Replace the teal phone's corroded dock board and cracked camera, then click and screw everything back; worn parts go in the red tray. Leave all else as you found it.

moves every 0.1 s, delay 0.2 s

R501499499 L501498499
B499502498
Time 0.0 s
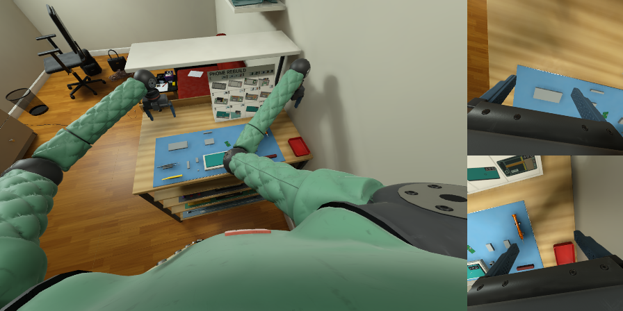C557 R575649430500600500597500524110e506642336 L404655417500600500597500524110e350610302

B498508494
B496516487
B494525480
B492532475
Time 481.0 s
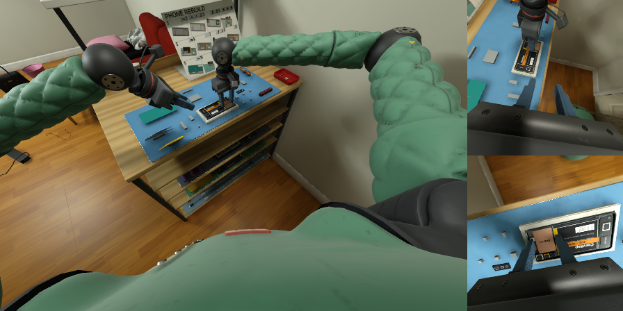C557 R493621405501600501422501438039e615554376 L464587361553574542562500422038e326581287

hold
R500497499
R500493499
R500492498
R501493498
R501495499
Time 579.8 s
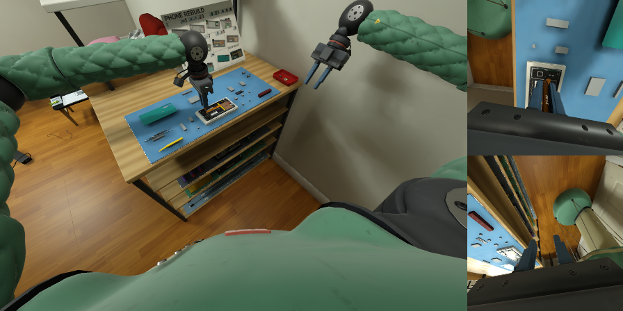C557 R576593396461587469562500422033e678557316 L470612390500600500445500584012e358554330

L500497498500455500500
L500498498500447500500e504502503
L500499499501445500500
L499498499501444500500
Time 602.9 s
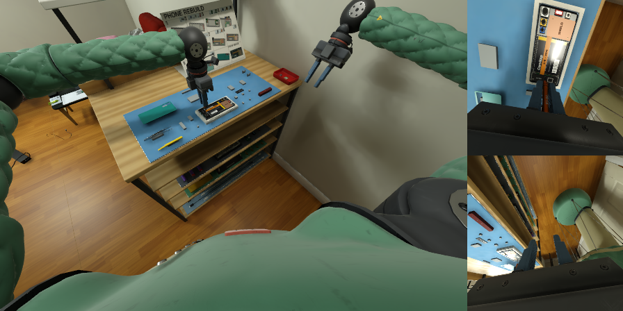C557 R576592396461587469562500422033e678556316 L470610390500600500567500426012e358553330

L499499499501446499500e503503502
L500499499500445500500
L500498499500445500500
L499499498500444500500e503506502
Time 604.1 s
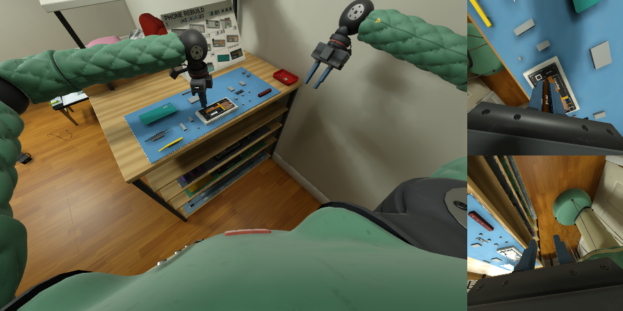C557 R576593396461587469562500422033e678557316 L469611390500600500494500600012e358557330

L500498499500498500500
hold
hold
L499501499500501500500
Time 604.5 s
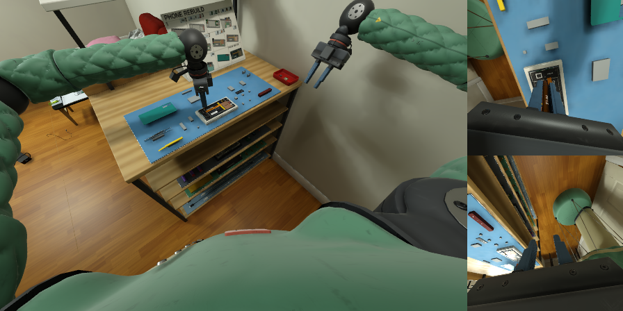C557 R576593396461587469562500422033e678557316 L470611390500600500477500597012e358556330

L499503499500506500500
L500502499501525500500
L500501499501544500500e504500503
L500501499500554500500
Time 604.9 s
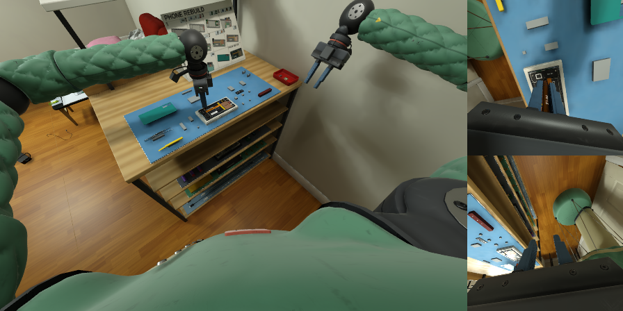C557 R576593396461587469562500422033e678557316 L469611390500600500480500598012e358557330

L500501499500556500500
L500501499500557500500e504500503
L500501499500556500500
L500501499500556500500
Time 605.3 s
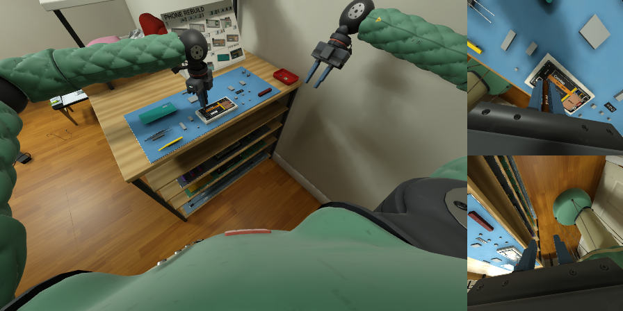C557 R576592396461587469562500422033e678557316 L469611390500600501550500586012e358556330

L500501499500556500500e504502503
L499501498499556500500
L499501498500556500500e503502502
L500501498500557500500
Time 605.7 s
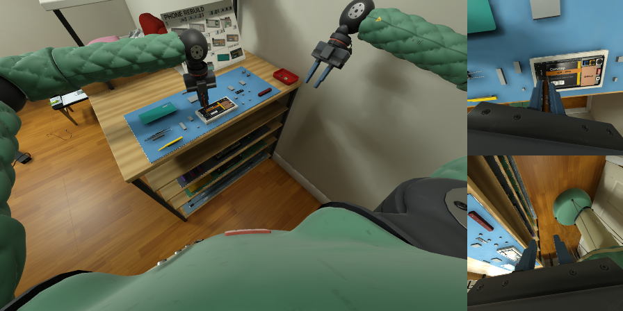C557 R576592396461587469562500422033e678557316 L470611390500600501598500522012e358554330

L500501498500557500500e504502503
L500501498499557500500
L499501498499556500500e504501503
L499501498499556500500
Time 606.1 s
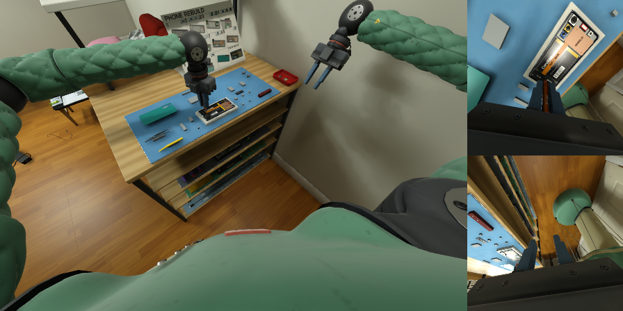C557 R576593396461587469562500422033e678557316 L470612390500600501582501442012e358555330

L499501498500555500500
L500501498500556500500e504502503
L500501498500556500500
L499501498500555501500e505500504
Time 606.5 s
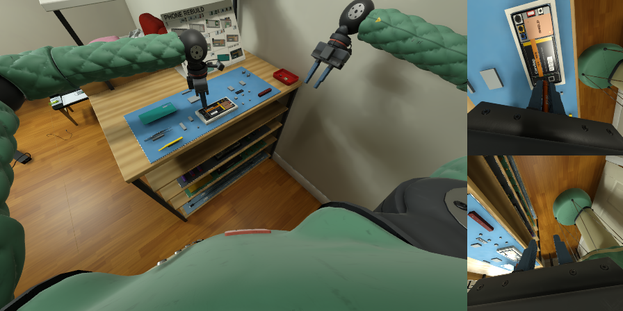C557 R576592396461587469562500422033e678557316 L470611390500600500513500401012e358554330

Re497506505 L499501498500555501500
L499501498499555500500
L499501498499556500500
L499501498500556500500
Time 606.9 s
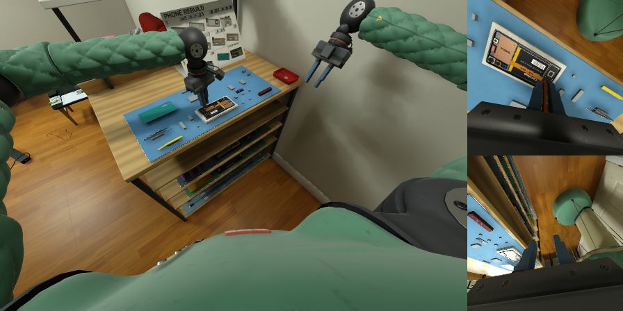C557 R576592396461587469562499422033e678558316 L470610390500600501435500424012e358551330

L499501498500556500500
L499501498500556500500e504501503
Re497501506 L499501498500554501500
L498501498500555501500
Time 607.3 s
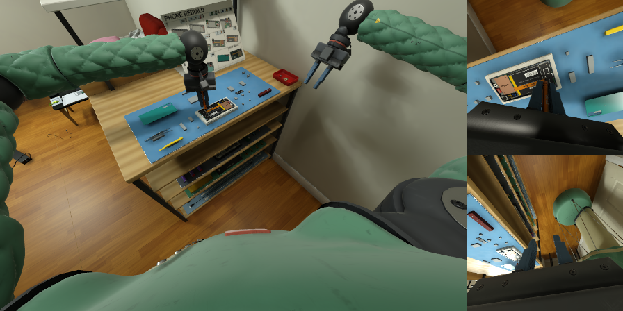C557 R576593396461587469562500422033e678558316 L470612390500600500400500498012e358553330

L498501498500552500500
L498501499500538500500e504501503
L499501499500524501500
L499501499500511501500
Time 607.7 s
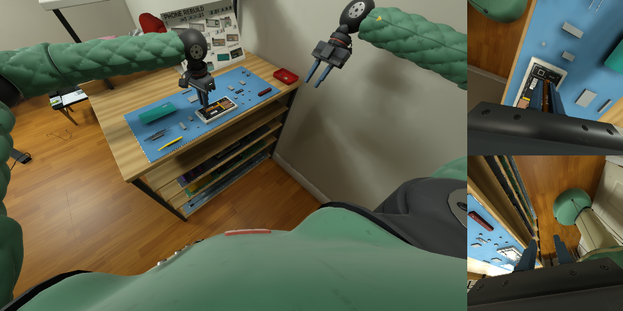C557 R576592396461587469562500422033e677557316 L469611390500600501429500571012e357552330

hold
hold
L499499499500496500500
L499497499500489500500
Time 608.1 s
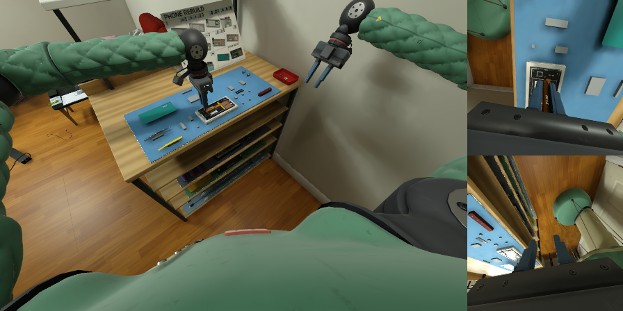C557 R576592396461587469562500422033e678557316 L470611390500600500447499585012e358551330

L499497499500471500500
L499497498500454500500e504502503
L500498498500446500500
L500498499501445500500
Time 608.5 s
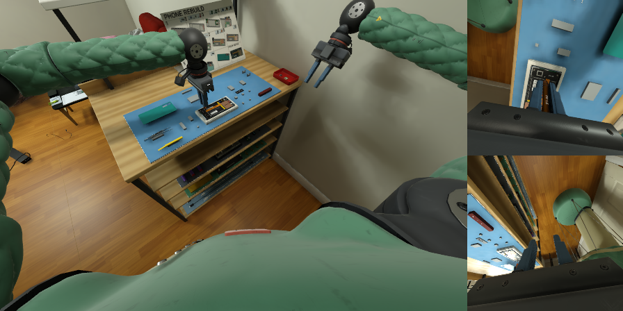C557 R576592396461587469562499422033e678557316 L470610390500600500430500572012e358551330

L499499499500444500500e504504503
L499498499500444500500
L500498499500445500500e503500503
L500498498500446500500
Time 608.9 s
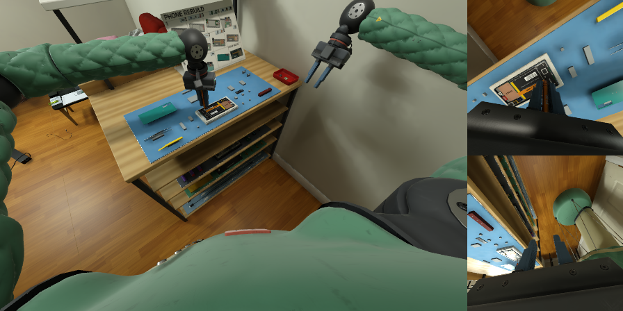C557 R576592396461587469562500422033e678557316 L470611390500600500400500498012e358552330

L499498499500444500500
L499499499500444500500
L499499499501445500500e504502503
L500498499501445500500
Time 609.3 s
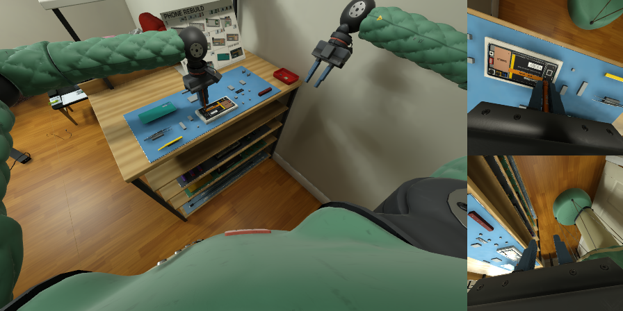C557 R576591396461587469562500422033e678557316 L470610390500600500435500424012e358551330

L500498499500446500500
L499499499500445499500e504503503
L499499499500444500500
L499498499500445500500
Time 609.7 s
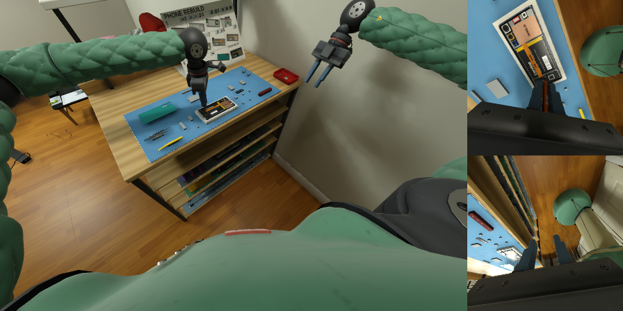C557 R576592396461587469562500422033e678557316 L470610390500600500510500401012e358552330

L500498499500444500500e504505503
L499499498500444499500
L499499498500445499500e503504502
L499500498500445500500
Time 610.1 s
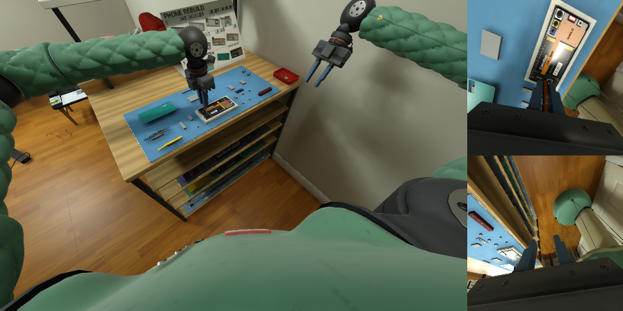C557 R576592396461587469562499422033e678557316 L470610390499600500581500441012e358553330

L500498499500445500500e504503503
L500499499500444500500
L499498499500444500500e504502503
L499499499501446500500
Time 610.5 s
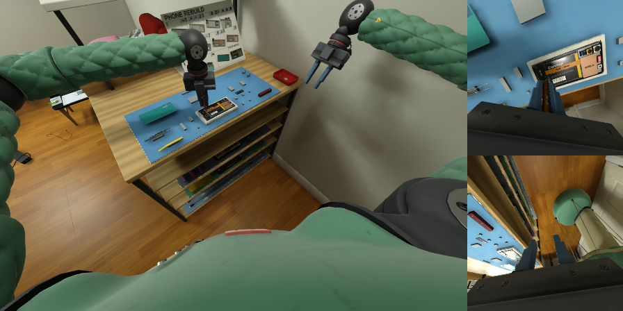C557 R576593396461587469562500422033e678557316 L470611390500600500598500519012e358554330

L499498499501445500500
L499498498500446499500e503504502
L499499498500445499500
L500499499500448500500
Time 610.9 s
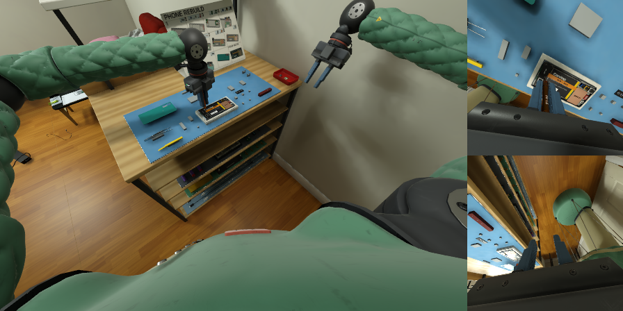C557 R576592396461587469562500422033e678557316 L469611390499600500551500586012e358554330

L500499499500463500500e504504503
L499498499501481500500
hold
L499498499500498500500
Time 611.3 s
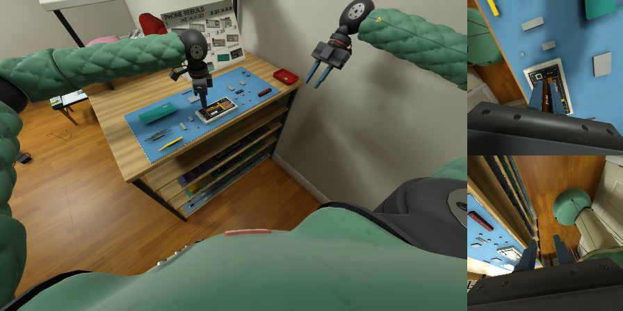C557 R576592396461587469562500422033e678557316 L470611390500600500483500599012e358555330

L500498499
hold
hold
hold
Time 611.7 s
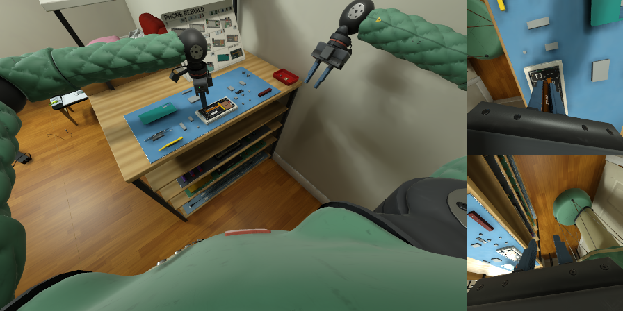C557 R576592396461587469562500422033e678557316 L469611390500600500476500597012e358555330

L499501499500501500500
L499503499500506500500
L499502499500525500500
L499501499500544500500e504501503
L499501499500553500500
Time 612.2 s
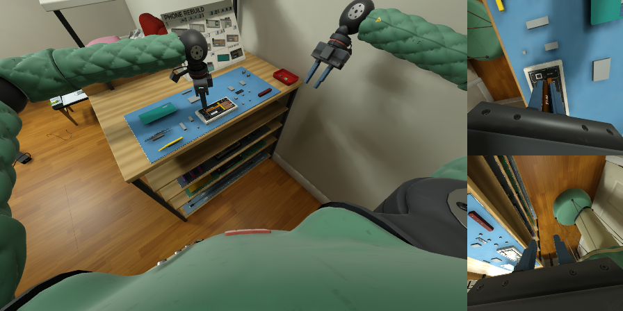C557 R576592396461587469562500422033e678557316 L469611390500600500480500598012e358556330

L500501499500555500500e504501503
L499501499500556500500
L499501499500556500500e504500503
L499501499500555500500
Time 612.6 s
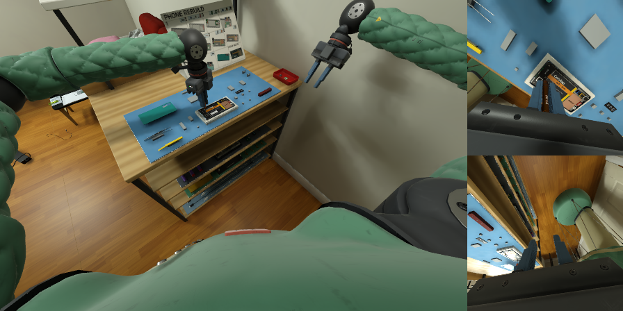C557 R576592396461587469562500422033e678557316 L469611390500600500550500586012e358554330

L500501499500556500500
L500501499500556500500e504502503
L500501499500557500500
L500501498501556500500e504500503
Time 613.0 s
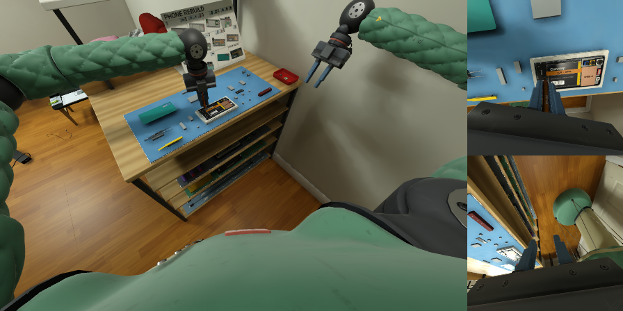C557 R576592396461587469562500422033e678557316 L469611390500600500598500522012e358554330

L499501498501557500500
L499501498500556500500
L500501499499556500500e504503503
L500501498499556500500
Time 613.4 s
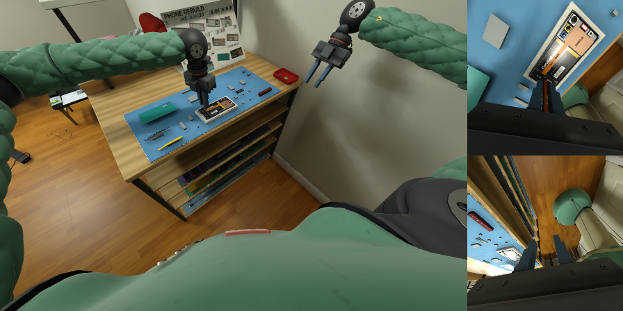C557 R576591396461587469562500422033e678557316 L470610390500600501582501442012e358552330

L500501498500556500500e504501503
L499501498500556500500
L499501498500556500500e504500503
L499501498500555500500
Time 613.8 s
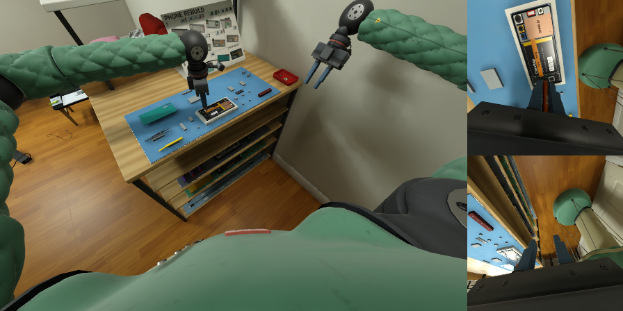C557 R576593396461587469562499422033e678557316 L470612390500600501513501401012e358553330

L499501498500556500500
L499501498499556501500e505501504
L499501498499555501500
L499501498500555500500
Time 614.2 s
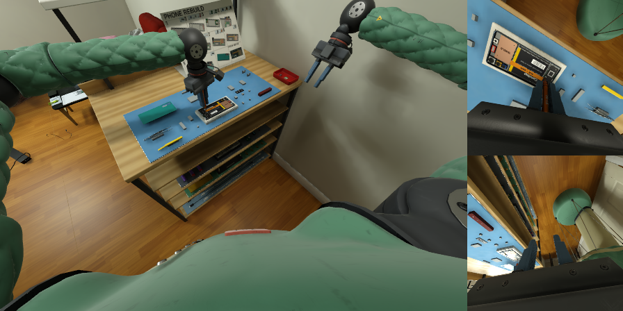C557 R576592396461587469562500422033e678557316 L470611390500600501435501424012e358552330

L499501498500556500500e502502502
L499501498500556500500
L499501498500556501500
L499501498500555501500e504503503
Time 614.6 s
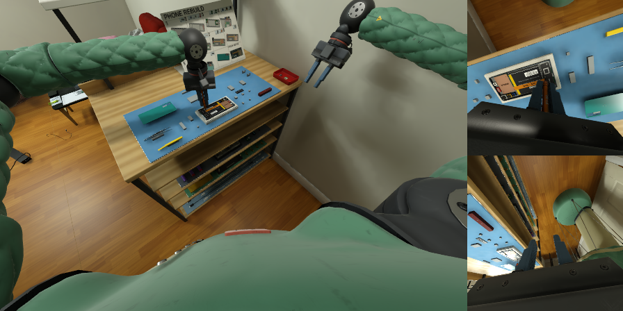C557 R576592396461587469562500422033e678557316 L470611390500600501400500496012e358551330

L499501498499553501500
L499501498499540500500
L499501498500525500500e504502503
L499501498500511500500
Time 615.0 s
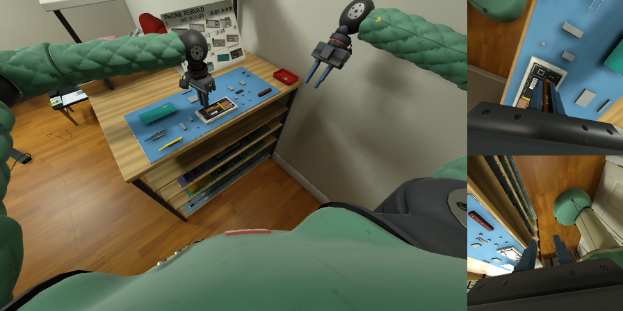C557 R576592396461587469562500422033e678557316 L470611390500600501429499570012e358552330

hold
hold
L499499499500496500500
L499498499500489500500
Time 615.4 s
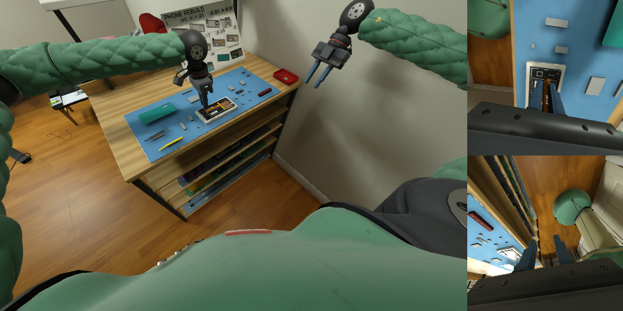C557 R576592396461587469562500422033e678557316 L470611390500600501447499585012e358551330

L499497499500471500500
L499497498500454500500e503501503
L499498498500446500500
L500498499500445500500e503502503
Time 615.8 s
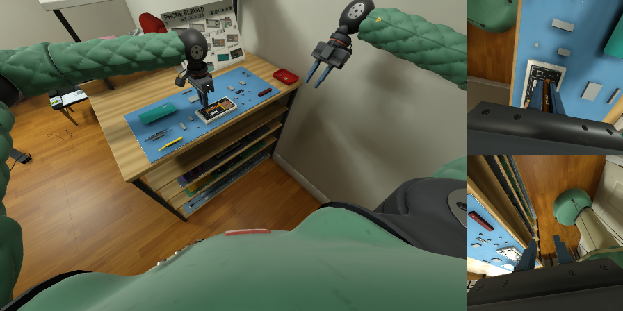C557 R576592396461587469562499422033e678557316 L470611390500600500430500572012e358551330

L500499499500444500500
L499499499500445500500
L499499499500445500500e502503502
L499498499501446500500
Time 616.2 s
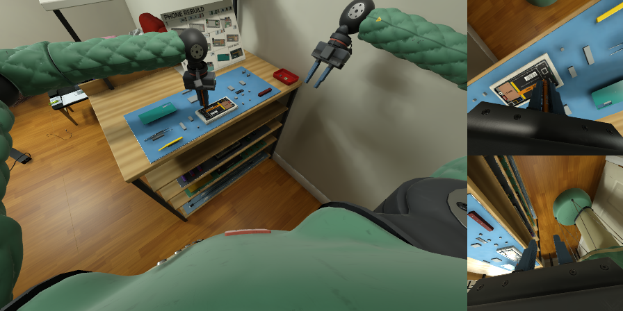C557 R576592396461587469562500422033e678557316 L470611390500600500400500498012e358551330

L500498499501445500500e504502503
L500499498500445499500
L500498499500445499500e504503503
L499499499500445500500
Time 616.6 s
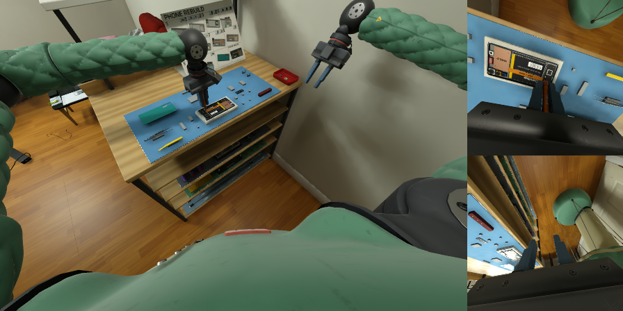C557 R576592396461587469562500422033e678557316 L470611390500600501434500425012e358551330

L499498499500445500500e504503503
L499499499500444500500
L499498499500445500500e503501503
L500498499500446499500
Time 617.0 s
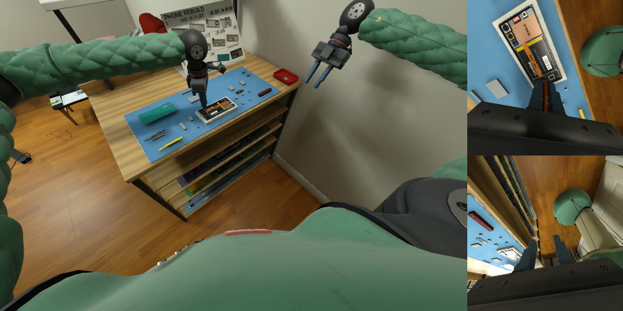C557 R576592396461587469562500422033e678557316 L470611390500600500511501401012e358552330

L500498499500445499500
L499499499500445500500e504504503
L499499499500444500500
L499498499501444500500e504501503
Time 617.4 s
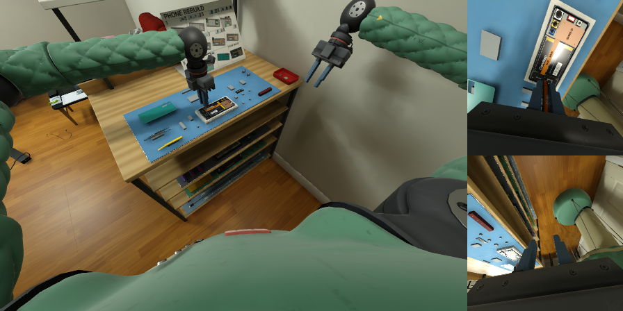C557 R576591396461587469562500422033e678557316 L470610390500600500580500440012e358552330

L499499498500444500500
L499498498500444499500
L500499499500446499500e504503503
L499499499500445500500
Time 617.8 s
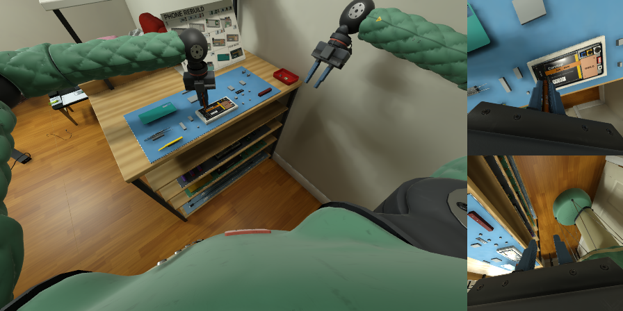C557 R576592396461587469562500422033e678557316 L469611390499600500598500521012e358552330

L499498499500445500500
L499498498501445500500
L499499498501446500500e504502503
L500499499500447500500
